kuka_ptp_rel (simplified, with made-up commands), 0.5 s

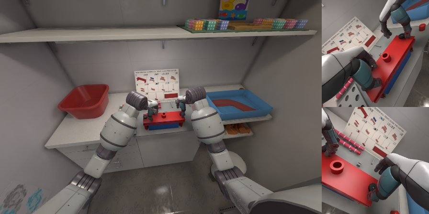R joints 29 18 -7 112 15 -94 13, 668 -239 992, -1 0 -100, 100 0 -1, 81, tips 21 7 154, 30 108 154, 6 108 155. L joints 38 13 -33 109 24 -88 12, 643 -29 991, 1 -1 -100, -87 50 -1, 41, tips 24 -29 152, 30 -92 155, 6 -90 154. Torso joints 564. Base. Head -8 42. Camera 114 -12 1551, 74 -10 -67, -14 -99 0

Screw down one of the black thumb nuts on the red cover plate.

R: PTP_REL {A1 -0.73, A2 2.84, A3 1.07, A4 0.12, A5 10.19, A6 2.38, A7 -9.30}
R: GRIP(69.0)
R: SET_thumb({thumb_x -0.9, thumb_y -1.7, thumb_z 0.0})
R: SET_index({index_x 0.0, index_y -11.6, index_z 0.1})
R: SET_middle({middle_x 0.1, middle_y -13.9, middle_z 0.0})
L: PTP_REL {A1 0.98, A2 -0.11, A3 0.39, A4 1.22, A5 0.61, A6 -2.07, A7 0.45}
L: GRIP(46.4)
L: SET_thumb({thumb_x 0.2, thumb_y 2.6, thumb_z -0.3})
L: SET_index({index_x -0.5, index_y -1.0, index_z -0.2})
L: SET_middle({middle_x 0.0, middle_y -1.6, middle_z -0.4})
